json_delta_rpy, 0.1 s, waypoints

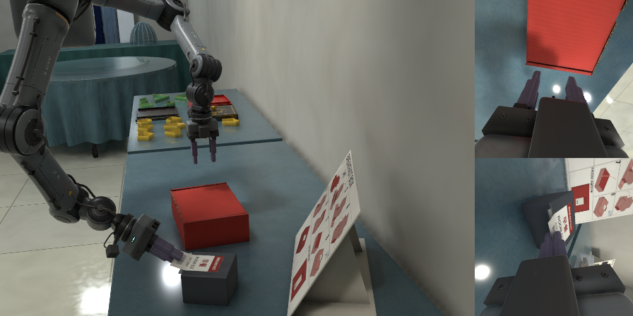R 217 -328 867, 78 -35 -52, 47 -21 86, 4. L 375 127 962, 0 0 -100, -100 0 0, 47. Base. Camera 107 -1516 1479, 21 93 -30, 97 -24 -4

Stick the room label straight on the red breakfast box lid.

{"right": {"position": {"x": -1.6, "y": -0.5, "z": -3.7}, "rotation": {"roll": 0.0, "pitch": 0.7, "yaw": 0.0}, "grip": 0.00}, "left": {"position": {"x": -0.5, "y": -0.5, "z": -0.4}, "rotation": {"roll": 0.1, "pitch": 0.1, "yaw": 0.1}}, "base": {"forward": 0.7, "left": 0.0, "turn_left": 0.0}}
